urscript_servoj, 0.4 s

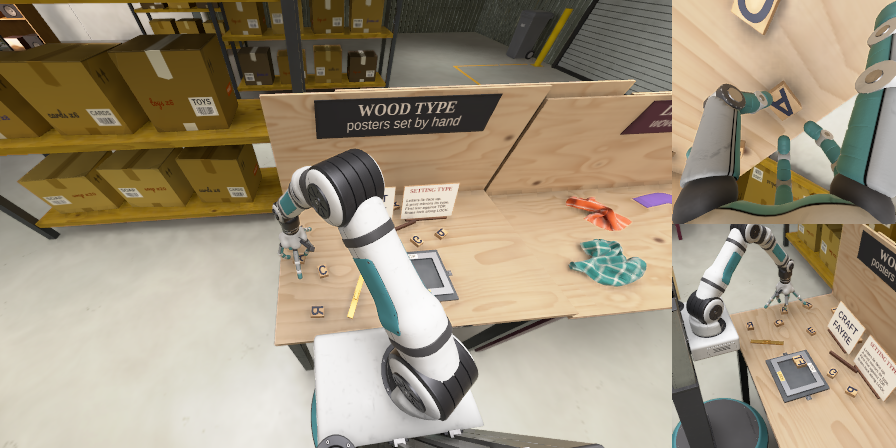R joints -31 41 100 0 40 -48, 531 282 60, 0 0 -100, 19 98 0, 55, tips 0 -35 147, 113 -37 129, 21 28 147, -21 29 147, -113 -37 129. Torso joints 743. Base. Camera 19 180 834, 64 -7 -77, -11 -99 0
servoj([-0.5370, 0.7144, 1.7391, 0.0037, 0.6906, -0.8442])
rq_move(166)
set_thumb([0.000, -0.035, 0.147])
set_index([0.113, -0.037, 0.129])
set_middle([0.021, 0.028, 0.147])
set_ring([-0.021, 0.029, 0.147])
set_little([-0.113, -0.037, 0.129])
set_torso([0.743])
set_base([0.000, 0.000, 0.0000])

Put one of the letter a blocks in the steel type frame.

servoj([-0.5367, 0.7257, 1.7378, 0.0037, 0.6807, -0.8445])
rq_move(152)
set_thumb([0.000, -0.041, 0.147])
set_index([0.113, -0.037, 0.130])
set_middle([0.024, 0.033, 0.147])
set_ring([-0.024, 0.033, 0.147])
set_base([0.000, 0.000, 0.0002])
